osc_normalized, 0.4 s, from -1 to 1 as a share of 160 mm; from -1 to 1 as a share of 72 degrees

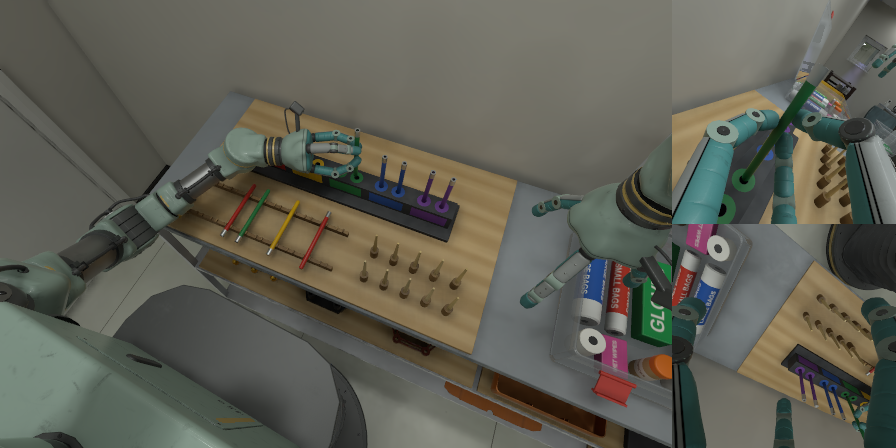R 460 -349 1092, 0 0 -100, -13 99 0, 142, tips 0 -82 147, 71 41 147, -71 41 147. L 598 35 963, 41 -91 0, -45 -21 87, 15, tips 0 17 146, 12 -7 147, -14 -8 147. Base. Camera 161 -168 1565, 40 24 -89, 45 -89 -4

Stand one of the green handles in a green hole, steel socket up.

[0.000, 0.000, 0.000, 0.000, 0.000, 0.000, -1.00, 0.000, 0.000, 0.000, 0.000, 0.000, 0.000, 0.000, 0.000, 0.000, 0.001, -0.004, -0.033, -0.013, -0.007, 0.001, 0.99, 0.000, 0.000, 0.000, 0.000, 0.000, 0.000, 0.000, 0.000, 0.000, 0.000, 0.000, 0.000]
